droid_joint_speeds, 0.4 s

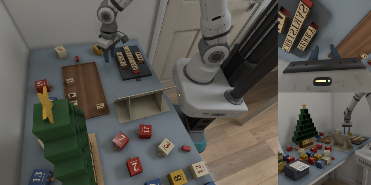R joints 6 24 115 1 41 25, 527 -45 77, 0 1 -100, 51 86 1, 40. Torso joints 434. Base. Camera 463 564 601, -11 -60 -79, -99 4 11

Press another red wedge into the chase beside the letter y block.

[0.07, 0.50, -0.90, -0.01, 0.40, -1.33, 0.64, 0.000, 0.000, 0.000, 0.000]
